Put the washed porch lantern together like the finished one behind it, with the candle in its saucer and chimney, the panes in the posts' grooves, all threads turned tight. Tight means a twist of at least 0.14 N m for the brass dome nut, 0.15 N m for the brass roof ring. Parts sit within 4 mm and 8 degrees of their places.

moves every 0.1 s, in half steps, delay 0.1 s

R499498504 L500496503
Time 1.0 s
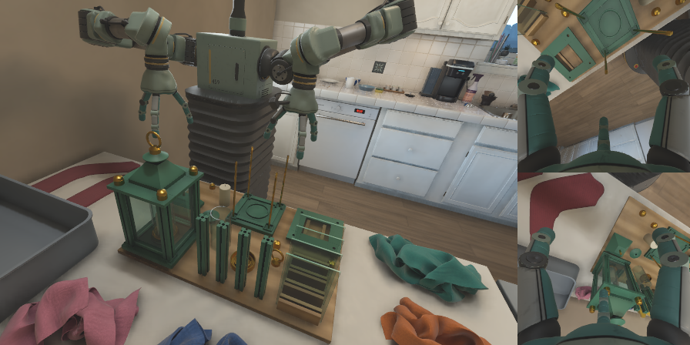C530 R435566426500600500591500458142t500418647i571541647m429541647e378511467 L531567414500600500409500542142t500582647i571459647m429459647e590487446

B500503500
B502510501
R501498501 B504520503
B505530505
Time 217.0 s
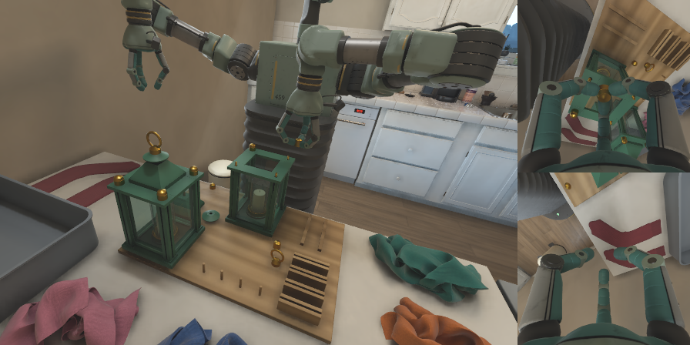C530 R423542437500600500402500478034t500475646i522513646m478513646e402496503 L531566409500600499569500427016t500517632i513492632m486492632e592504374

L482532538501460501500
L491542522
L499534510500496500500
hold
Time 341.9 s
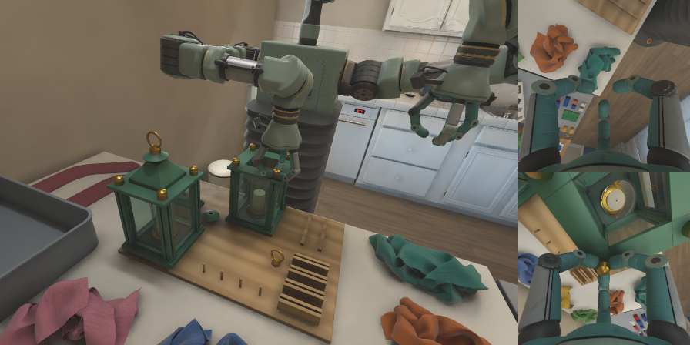C530 R519581387500600500598500521015t500484632i513509632m487508632e454519416 L596543371500600500443500582029t500523633i519489633m480489633e655501405

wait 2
Rt500509494i488493492m510490491
R497496503500506500500t500514490i482490485m516487485
R497496503500532500500i482489484m517487484
R497496503499562501500t500515489
R497496503499582501500m517486484
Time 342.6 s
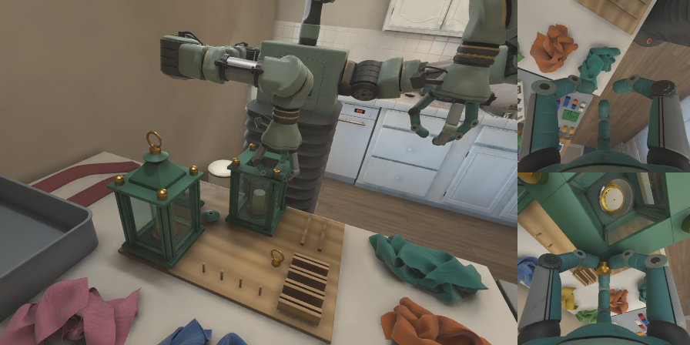C530 R519581386500600500600500504015t500484632i513508632m488509632e454520416 L596543371500600500443500582029t500523633i519489633m480489633e655501405

R497496503500584500500m516485484
R499496504500560500500
hold
Ri479492484m514483485
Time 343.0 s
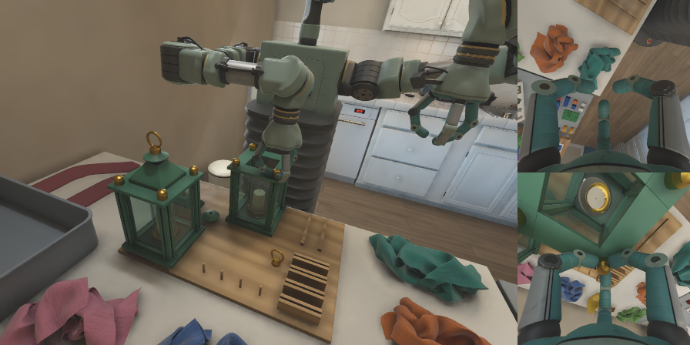C530 R518581386499600500595501467015t500484632i514507632m489510632e454522415 L596543371500600500443500582029t500523633i519489633m480489633e655501405

hold
hold
R499496504499532499500
R499496504499560499500
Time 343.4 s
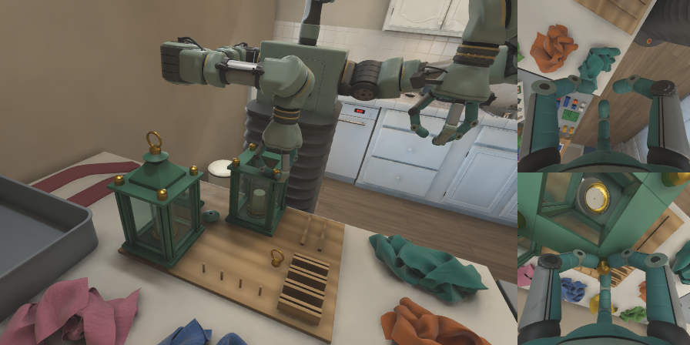C530 R518581386499600500593500462015t500484632i514507632m489509632e454523415 L596542371500600500443500582029t500523633i519489633m480489633e655501405

R499496504500554500500m513482485
R499496504500530500500
hold
hold
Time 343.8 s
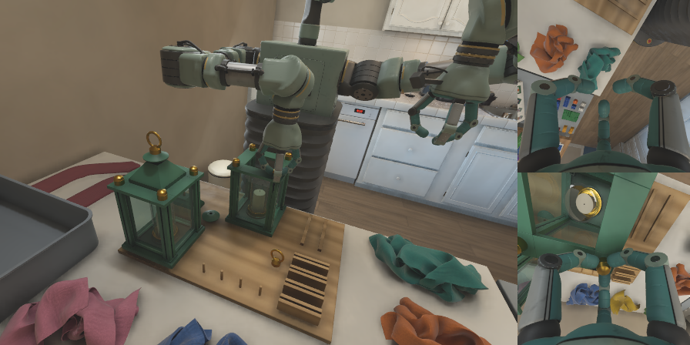C530 R518581386500600500581500441015t500484632i515505632m488508632e454525415 L596542371500600500443500582029t500523633i519489633m480489633e655501405

hold
Rt500508495i488496493m509492493
Rt500501500i499500500m501500500
Rt500498500i501501500m499501500
Rt500497500i503502500m497501500
Rt500496499i503502499m497501499
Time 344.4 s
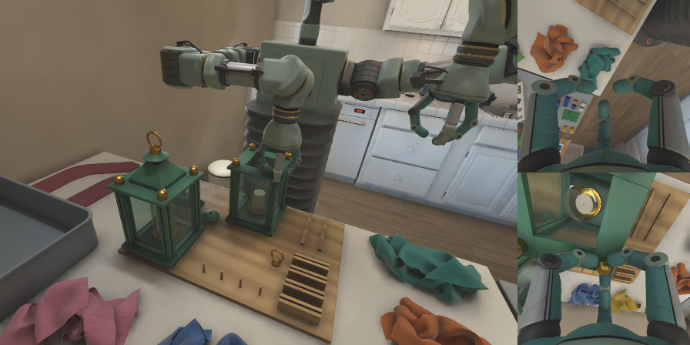C530 R518581387500600500581500441017t500483633i516505633m487510633e454525415 L596542371500600500443500582029t500523633i519489633m480489633e655501405

Rt500495500i504503500m494502500
Rt500497500i503504500m495501500
Ri501503500
R499498504i500502500
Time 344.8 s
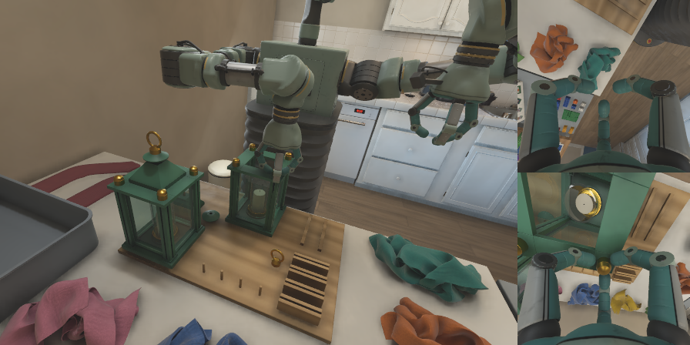C530 R518581386500600500580500441027t500478633i520509632m482511632e454525415 L596542371500600500443500582029t500523633i519489633m480489633e655501405

hold
hold
Ri500501500
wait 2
R500474503
R497446503
R483414506
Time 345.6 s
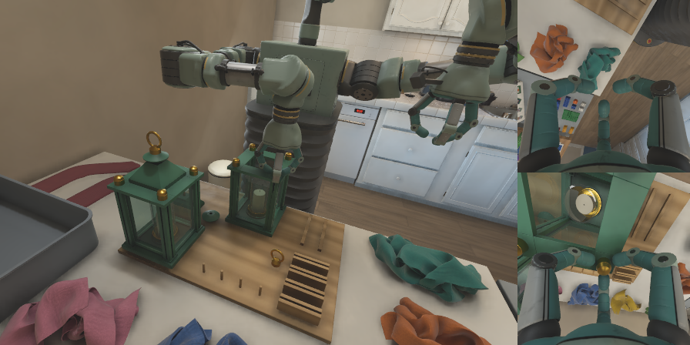C530 R518579387500600500580500441029t500478633i519511632m481511632e454522415 L596543371500600500443500582029t500523633i519489633m480489633e655501405

R462404514500496500500t500504500i497498500m503498500
R429430524500482500500t500502499i497498499m503498499
R400470533501466499500t500507497i491495495m509495495
R383506536501458499500t500501499i498499499m502499499
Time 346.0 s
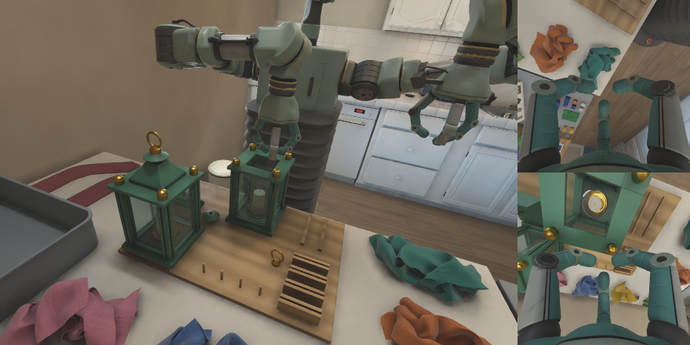C530 R510565389500600500584500446023t500480632i517510632m483510632e445513421 L597542371500600500443500582029t500523633i519489633m480489633e655501405

R377524537500458500500t500506497i493496496m507496496
R379532538500460500500t500499502i502501503m498501503
R381534538501462501500t500502500i497498500m503498500
R381534538501462501500t500497502i504502503m496502503
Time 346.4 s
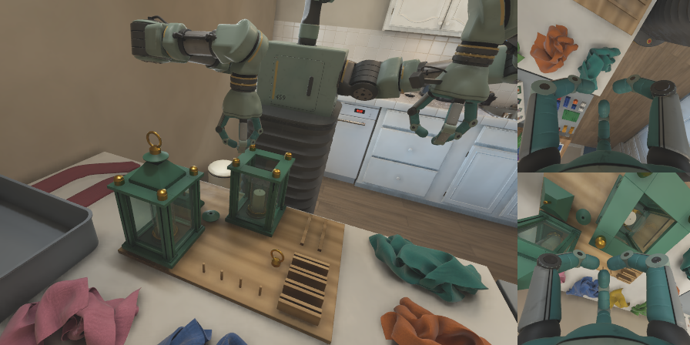C530 R491568395500600499594499467013t500485630i512507629m488507629e431514430 L596542371500600500443500582029t500523633i519489633m480489633e655501405

R381534538501462501500
R381536538500460500500i503502502
R384544538500458500500
R398562531500466500500
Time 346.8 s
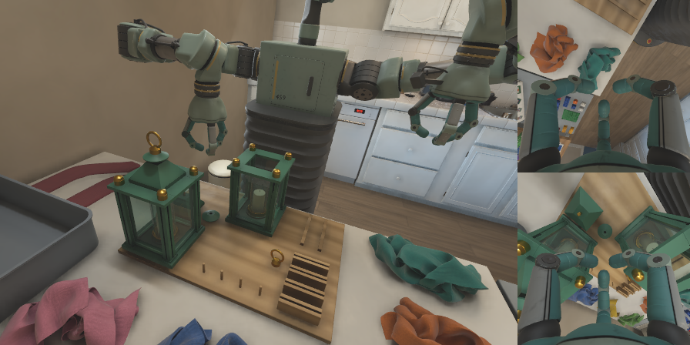C530 R470575401500600500600500491019t500482632i515509632m485509632e415517446 L596542371500600500443500582029t500523633i519489633m480489633e656501405

R418584525500476500500
R450606516
R475614510
R493600505499498501500
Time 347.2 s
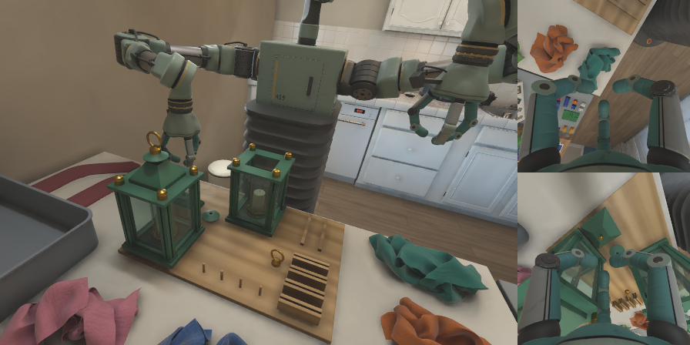C530 R453592406501600500600499508020t500482632i515509633m484509632e407528458 L596542372500600500443500582029t500523633i519489633m480489633e656501405

R499574504
R500540503
R500516503
hold
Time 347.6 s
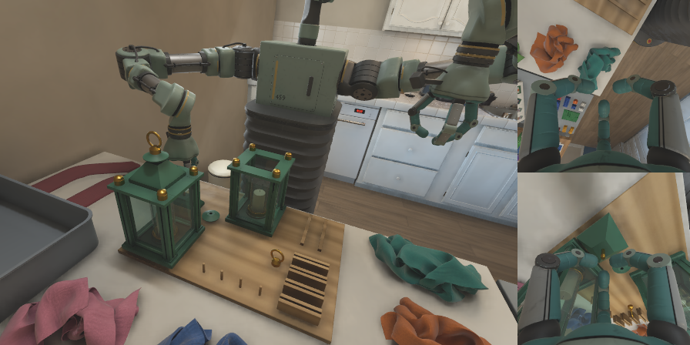C530 R453605406500600500600500509020t500482632i515509633m484509632e407534458 L596542371500600500443500582029t500523633i519489633m480489633e656501405

hold
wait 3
R501498501
hold
R500498500
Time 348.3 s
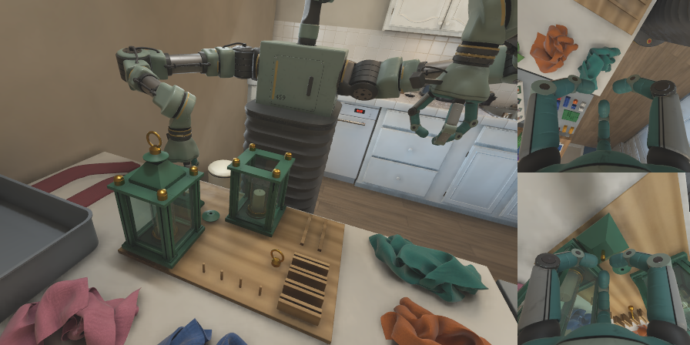C530 R453605406500600500600500509020t500482632i515509633m484509632e407534458 L596542371500600500443500582029t500523633i519489633m480489633e656501405

hold
hold
R500498503
R500500503
R500508500
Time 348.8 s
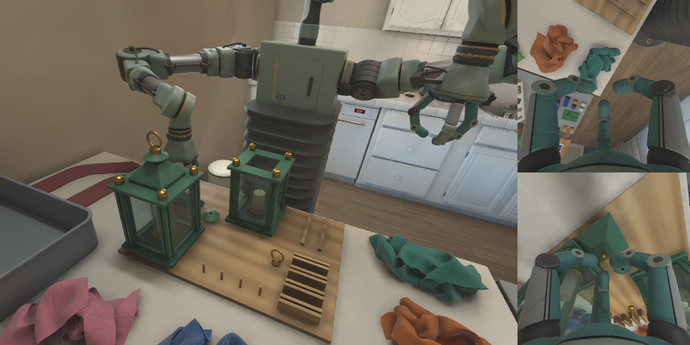C530 R453605406500600500600500509020t500482632i515509633m484509632e407534458 L596542371500600500443500582029t500523633i519489633m480489633e656501405

R500518500
R500528500
R499534501
R500532503
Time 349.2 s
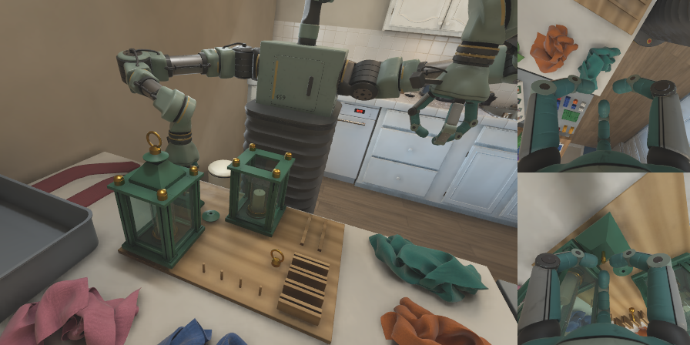C530 R453609405500600500600500509020t500482632i515509633m484509632e408537457 L596542371500600500443500582029t500523633i519489633m480489633e656501405

R500524503
R500514503
hold
hold
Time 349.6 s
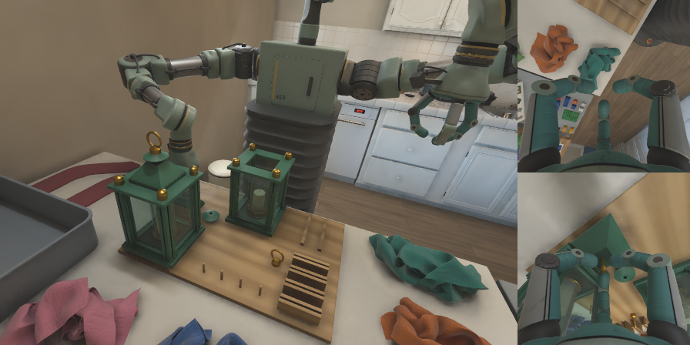C530 R453614405500600500600500509020t500482632i515509633m484509632e408539457 L596542371500600500443500582029t500523633i519489633m480489633e656501405

Rt500504500i496498500m503498500
Rt500505500m504498500
Ri496497500
Rt500504501i496497500m504498501
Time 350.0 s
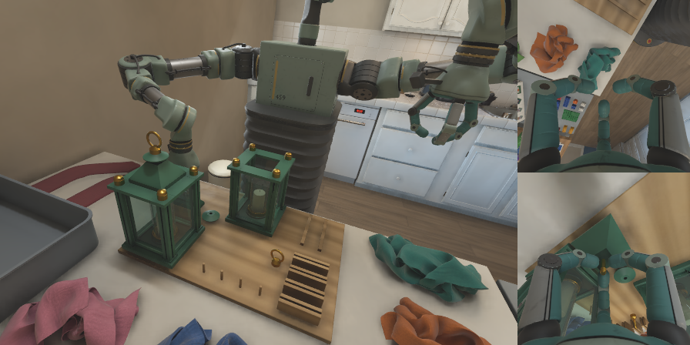C530 R453614406500600500600500509015t500485632i513508633m486508632e408539457 L596542371500600500443500582029t500523633i519489633m480489633e656501405

Rt500504501i496497500m504498501
Rt500504500i495498500m504498500
Rt500505500i495498500m505497500
Rt500502498i497498497m504498497
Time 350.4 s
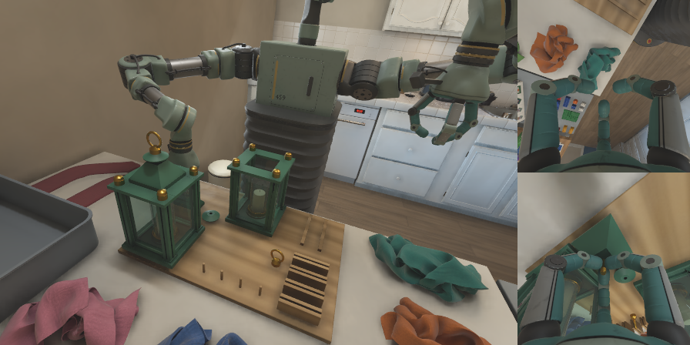C530 R453614406500600500600500509004t500490633i508505634m491506634e408539457 L596542371500600500443500582029t500523633i519489633m480489633e656501405

Rt500507494i490494491m510494491
Rt500512489i484491484m516490484
Rt500513490i483490484m517490484
hold
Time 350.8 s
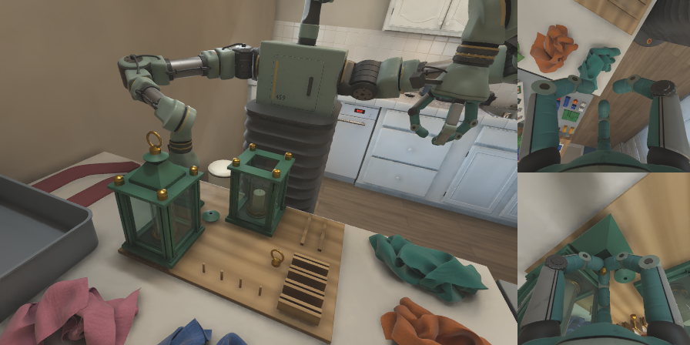C530 R453614406500600500600500509002t500491632i507504632m492505632e408539457 L596542371500600500443500582029t500523633i519489633m480489633e656501405

hold
R499472501
R499444501
R500410500500500500500
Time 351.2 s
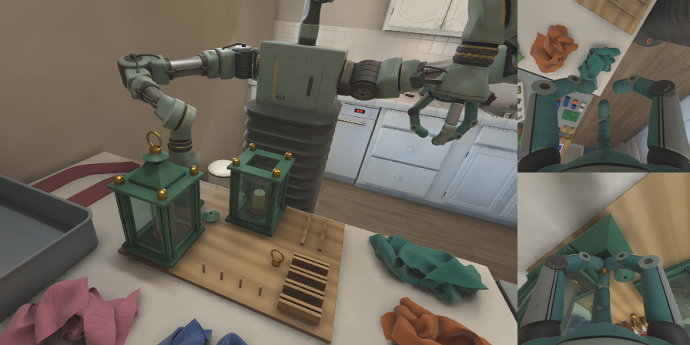C530 R453612406500600500600500508002t500491632i507504632m492505632e408539457 L596542371500600500443500582029t500523633i519489633m480489633e656501405

R501386501
R506372503
R511370502
R524374503
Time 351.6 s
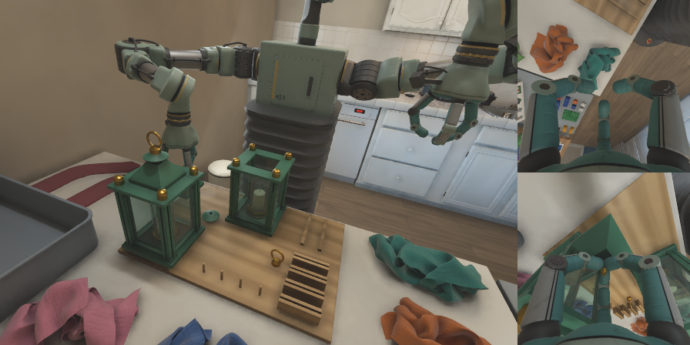C530 R453592405500600500600500509002t500491632i507504632m492505632e407528458 L596542371500600500443500582029t500523633i519489633m480489633e656501405

R540378501
R558386502
R574396502
R588408502e549440447
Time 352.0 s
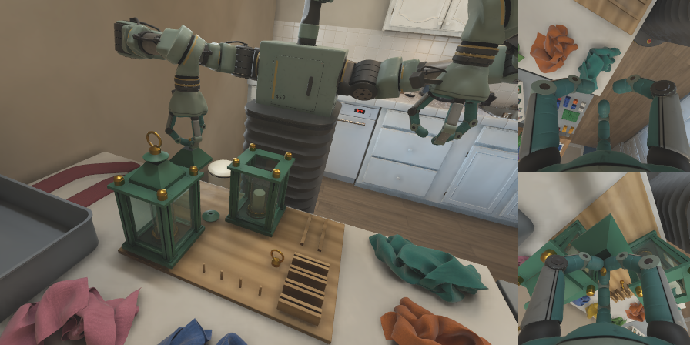C530 R461571405500600500600500509002t500491632i507504632m492505632e410516455 L596542371500600500443500582029t500523633i519489633m480489633e656501405

R599418501e558444439
R605426501500502500500
R608430501
R609434502
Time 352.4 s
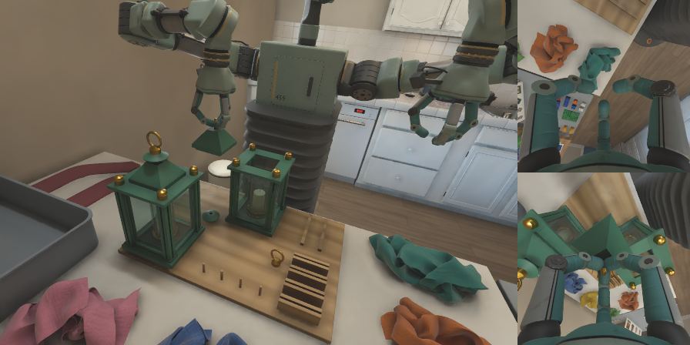C530 R482555405500600500600500508002t500491632i507504632m492505632e423503441 L596542371500600500443500582029t500523633i519489633m480489633e655501405

R609440502
R613460504500502500500
R611488504
R589536503
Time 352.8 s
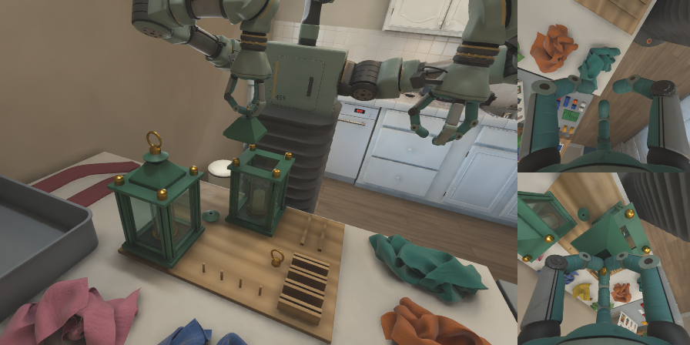C530 R500548405499600500600501507002t500491632i507504632m492505632e434498433 L596542371500600500443500582029t500523633i519489633m480489633e655501405

R558574502
R527584503500500497500
R507570504
R500540506
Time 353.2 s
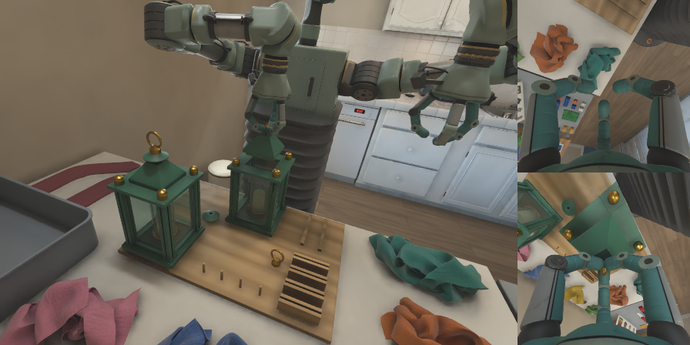C530 R510560404500600500600500507002t500491632i507504632m492505632e443505424 L596543371500600500443500582029t500523633i519489633m480489633e655501405

hold
hold
R500496503
hold
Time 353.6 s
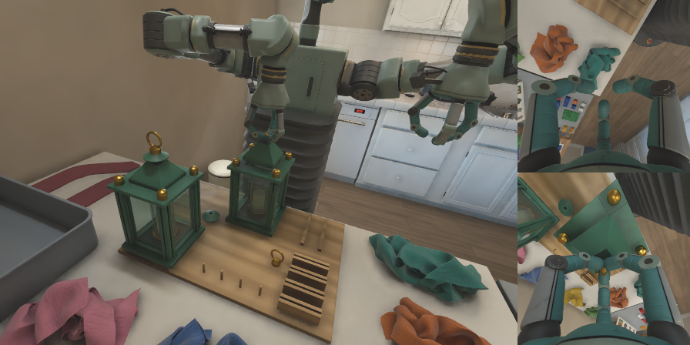C530 R511564405500600500600500507002t500491632i507504632m492505632e443509423 L596542371500600500443500582029t500523633i519489633m480489633e655501405

hold
hold
hold
R496496504
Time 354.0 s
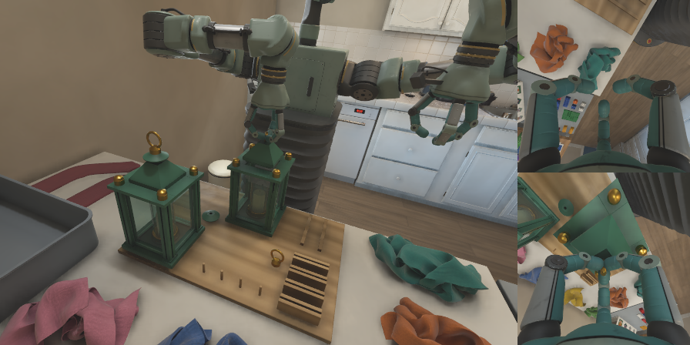C530 R510564404500600500600500507002t500491632i507504632m492505632e443509423 L596542371500600500443500582029t500523633i519489633m480489633e655501405

hold
hold
hold
R502500504499498499500
R502504504
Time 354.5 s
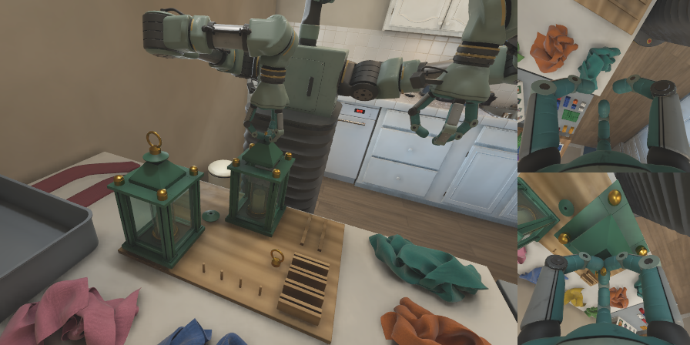C530 R510564404500600500600500507002t500491632i507504632m492505632e443509423 L596542371500600500443500582029t500523633i519489633m480489633e655501405

R500510506500498497500
R499512504
R499516504
R500514503
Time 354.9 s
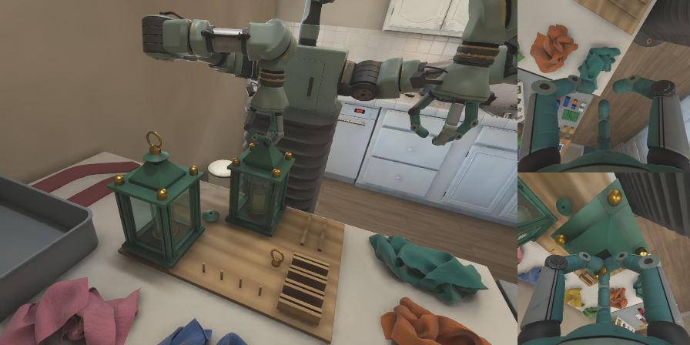C530 R510566405501600500600499508002t500491632i507504632m492505632e442511423 L596542371500600500443500582029t500523633i519489633m480489633e655501405

R500510503
hold
hold
Rt500509494i487492489m513492489
Rt500503498i495497497m505497497
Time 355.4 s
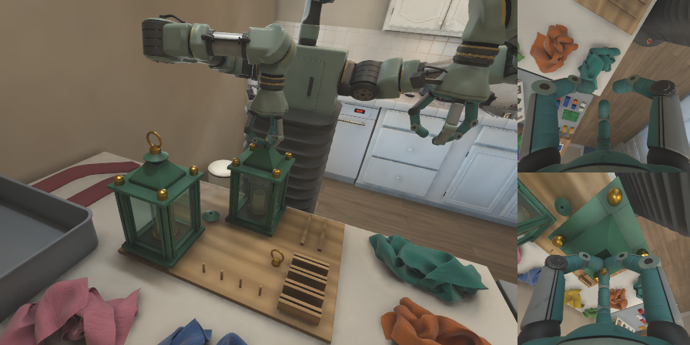C530 R511568405501600500600499508004t500490632i508505632m491506632e442512423 L596542371500600500443500582029t500523633i519489633m480489633e655501405

Rt500499500i501500500m499500500
Rt500498500i502501500m498501500
Rt500497500i503502500m497502500
Rt500496500i503502500m497502500
Rt500493500i506504500m494503500
R499498504t500495500m496502500
hold
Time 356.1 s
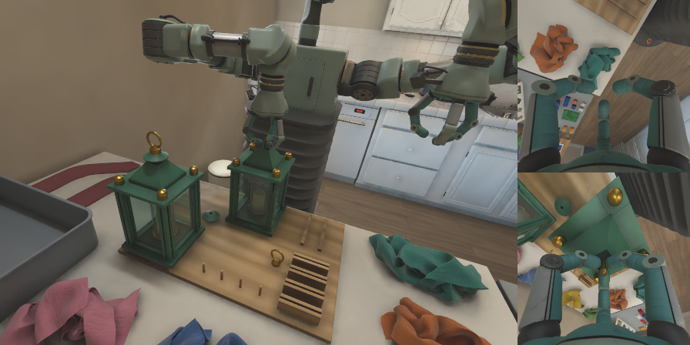C530 R510568405501600500600499508013t500485632i512507632m487508632e442513423 L596543371500600500443500582029t500523633i519489633m480489633e655501405

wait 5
R500498503
hold
hold
R500486503
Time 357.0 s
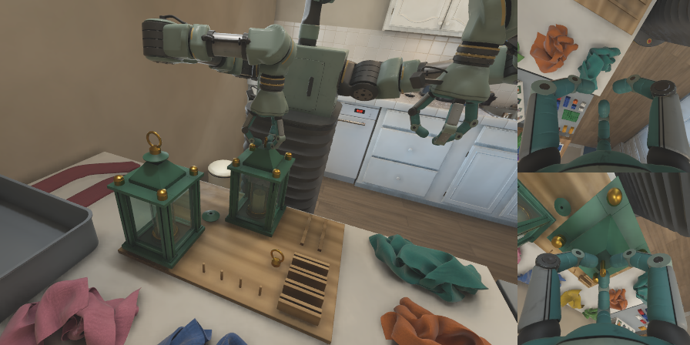C530 R511568405501600500600499508019t500482632i515509632m485509632e442513423 L596542371500600500443500582029t500523633i519489633m480489633e655501405

R499472504
R499464504
R499468504
R500478503
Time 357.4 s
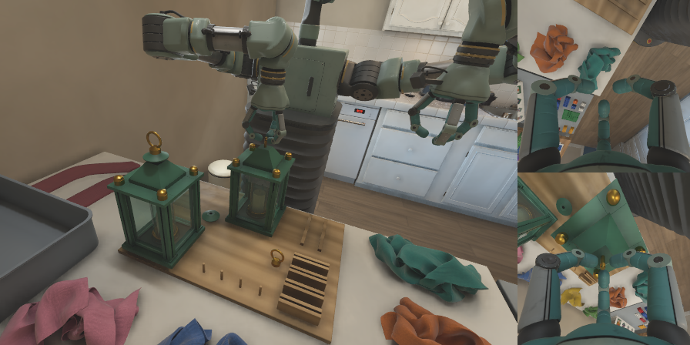C530 R511564405501600500600499508019t500482632i515509632m485509632e442510423 L596542371500600500443500582029t500523633i519489633m480489633e655501405

R499488501
hold
hold
Rt500500501i501500501m499500501
Rt500492507i507504507m493504507
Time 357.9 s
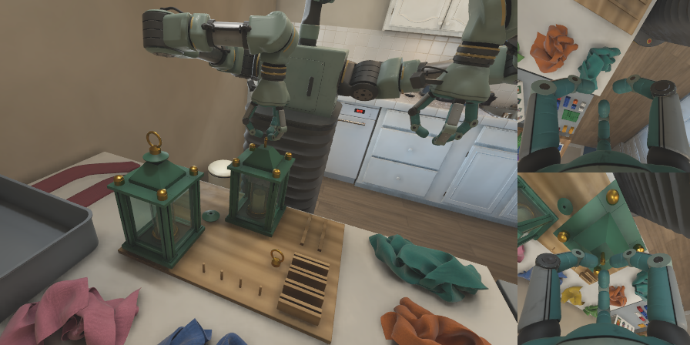C530 R511562405501600500600499508019t500482632i515509632m485509633e442508423 L596542371500600500443500582029t500523633i519489633m480489633e655501405

Rt500477513i524514515m476514515
Rt500454515i539523515m460523515
Rt500447508i546526507m454527507
Rt500461501i532518500
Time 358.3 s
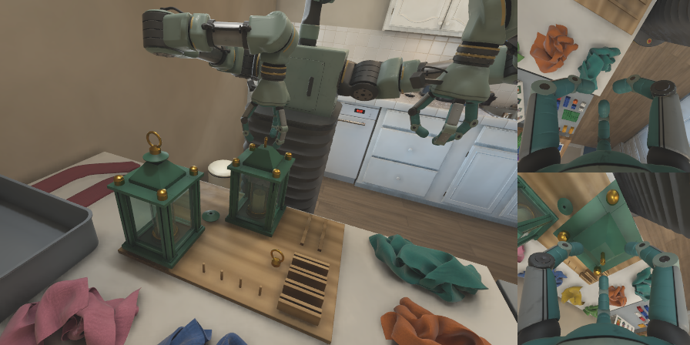C530 R511562405501600500600499508087t500448649i545526649m455526649e442508423 L596542371500600500443500582029t500523633i519489633m480489633e655501405

Rt500480497i519511497m481511497
hold
Ri503502499
R494498503t500505500i497498500m503498500
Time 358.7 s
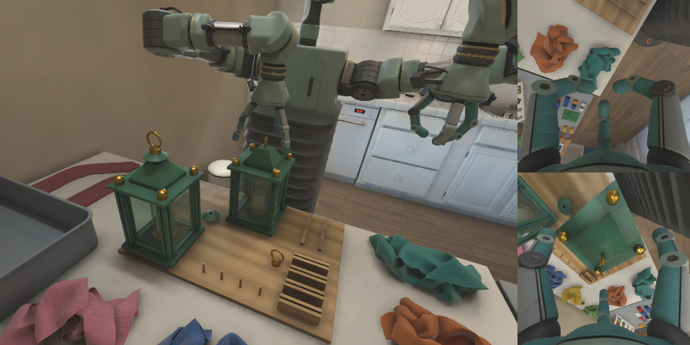C530 R511562405501600500600499508142t500419647i571541647m429541647e442508423 L596542371500600500443500582029t500523633i519489633m480489633e655501405

R479500500t500515500i490494500m511494500
R457504496t500513500i490494500
R427518490t500509499i491495499m508495499
R406534487499500501500t500504499i491495499m508495499
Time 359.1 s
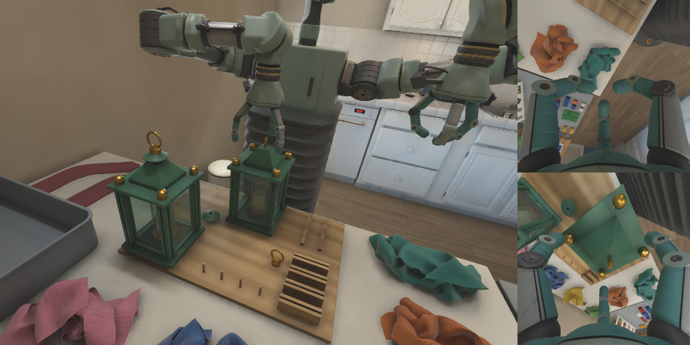C530 R506563404501600500600499508123t500432647i561535647m439536647e440509425 L596543371500600500443500582029t500523633i519489633m480489633e655501405

R392548485t500503500i491495500m509495500
R392556485t500504500i490494500m509494500
R399566486t500506500i489494500m510494500
R409576487500498503500t500508500i490494500m509494500
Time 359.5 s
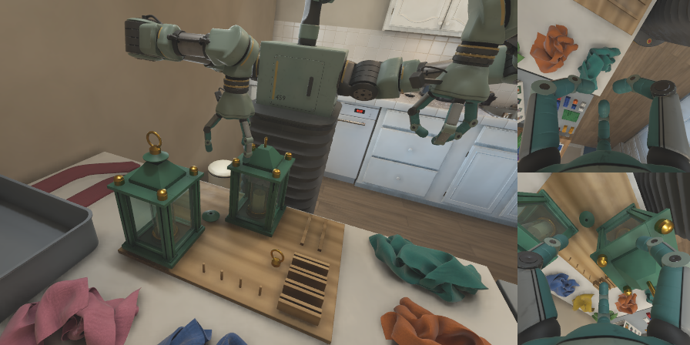C530 R487572401501600500600499508103t500437647i550529647m449529647e427514434 L596542371500600500443500582029t500523633i519489633m480489633e655501405

R426590489t500508500i490494500m510495500
R443602491t500508500i490494500m510494500
R464612494t500508500i496498500m509495500
R481618497t500508500i496498500m504497500
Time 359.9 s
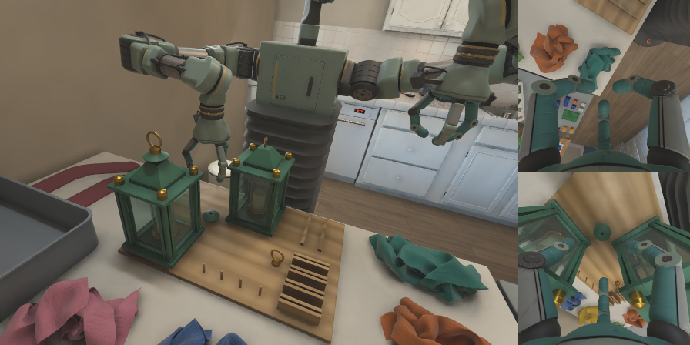C530 R474589399500600500600500509078t500447647i538522647m461522647e419523440 L596542371500600500443500582029t500523633i519489633m480489633e656501405

R497618497t500510500i497498500m504498500
R507614498t500502500i495497500m505498499
R510594501t500509498i485492496m515492496
R510570501t500502500i499499500m501499500
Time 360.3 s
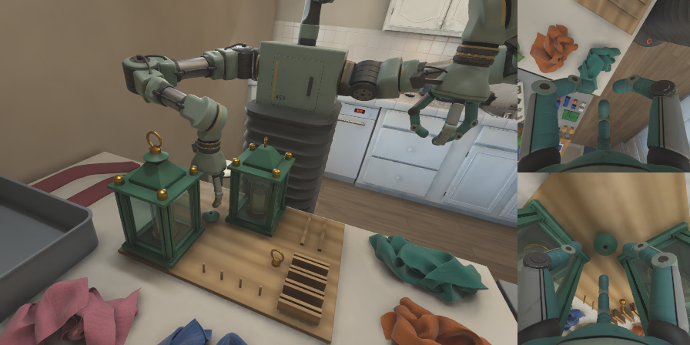C530 R474613398500600500600500509061t500456646i531518646m469518646e420540440 L596542371500600500443500582029t500523633i519489633m480489633e656501405

R506538503t500511499i492495498m508495498
Rt500501501i507504502m493504502
hold
Rm493504501
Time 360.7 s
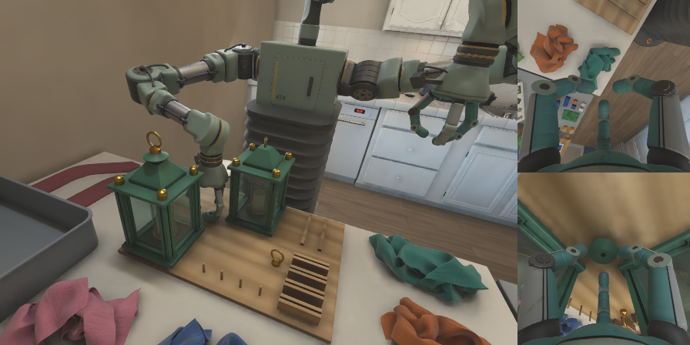C530 R475618398500600500600500509054t500463646i530517646m471517646e421543440 L596542371500600500443500582029t500523633i519489633m480489633e656501405

hold
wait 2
R499500501
R499506501
R499516499
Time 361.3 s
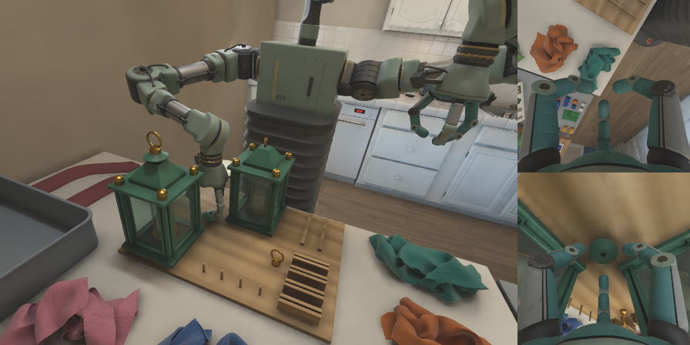C530 R475618398500600500600500509063t500461647i534520647m466520646e421543440 L596542371500600500443500582029t500523633i519489633m480489633e656501405

R499526499
R500530500
R500528503
R500522503499500499500
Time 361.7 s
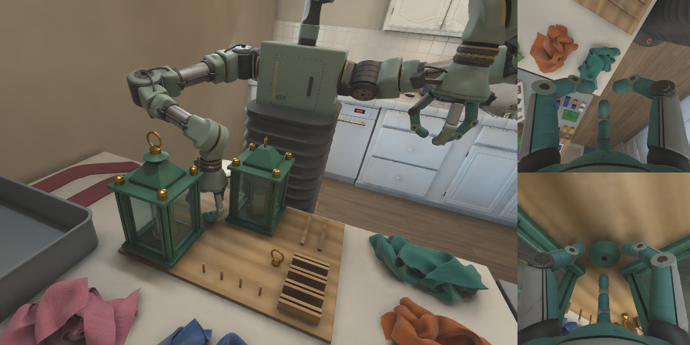C530 R475622397500600500600500509063t500461647i534520647m466520646e422546440 L596542371500600500443500582029t500523633i519489633m480489633e656501405

hold
hold
R499500501
Rt500505500i496498500m503498500
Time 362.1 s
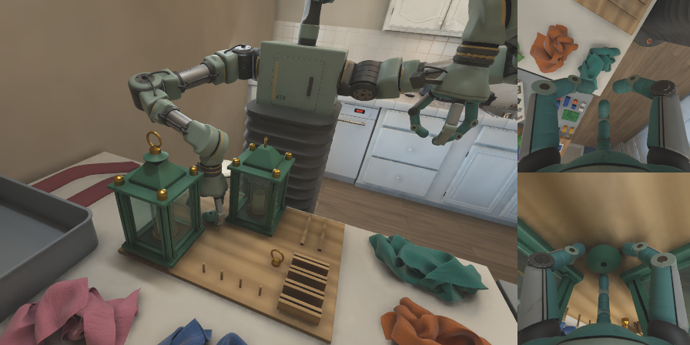C530 R475625397500600500600500509063t500461647i534520647m466520646e422548440 L596542371500600500443500582029t500523633i519489633m480489633e656501405

Ri495497500m504498500
Rt500506500m504498500
Rt500505500i495497500m504498500
Rt500505500i495497500m504498500
